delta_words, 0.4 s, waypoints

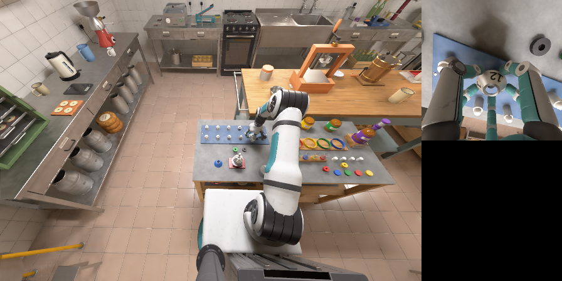R 325 886 627, 0 100 0, -83 0 55, 56, tips 0 -36 146, 34 -11 146, 21 29 146, -22 30 146, -34 -11 146. Base. Camera 929, 0 83 55, 100 0 0

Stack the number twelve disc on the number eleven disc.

R left 35 up 64 near 50 tipaway 0 close 15t500502499i496502499m497496499r502497499l505502498 B500500500
